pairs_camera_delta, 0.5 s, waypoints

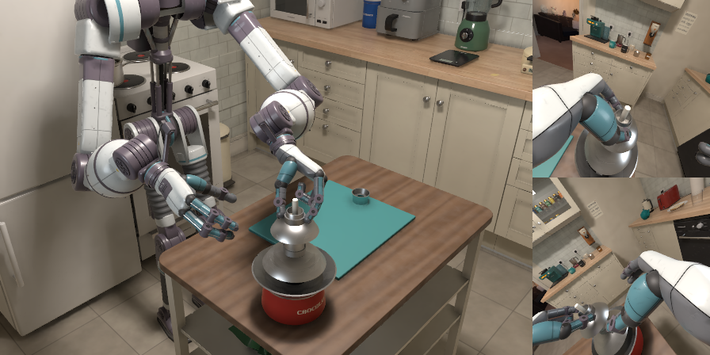R -82 75 1149, 89 37 26, 5 49 -87, 100, tips 21 -3 153, 30 118 155, 6 118 155. L 69 80 1196, -22 94 -28, -95 -15 27, 26, tips 21 -25 153, 22 -87 155, 9 -56 79. Base. Camera 929, -1 -87 -49

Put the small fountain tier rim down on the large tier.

R: position x=+0 y=+0 z=+0 grip=-1 thumb thumb_x=+0 thumb_y=+1 thumb_z=+0 index index_x=+0 index_y=+0 index_z=+0 middle middle_x=+0 middle_y=+0 middle_z=+0 | L: position x=+0 y=+10 z=+6 grip=-16 thumb thumb_x=+0 thumb_y=-11 thumb_z=-2 index index_x=+1 index_y=+11 index_z=-2 middle middle_x=+0 middle_y=+1 middle_z=+1
